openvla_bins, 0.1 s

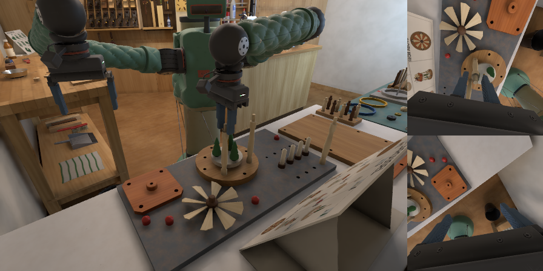R -288 -73 567, 2 86 50, -98 12 -18, 110. L 60 -24 604, 2 86 50, -55 -41 73, 31. Camera 1287, -2 -87 -50

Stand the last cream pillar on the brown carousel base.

128 128 128 128 128 128 255 136 124 128 128 128 128 71
